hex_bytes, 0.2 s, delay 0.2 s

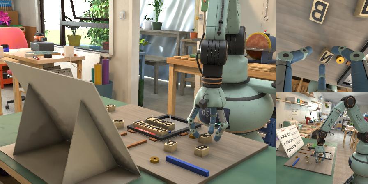R 225 367 1011, 0 100 0, -57 0 82, 53, tips 0 -35 147, 30 17 147, -30 17 147. Base. Camera 412, 0 23 97, 100 -2 0

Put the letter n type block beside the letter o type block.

7FE80180A800800800B4B800800800800800800800800800800800800
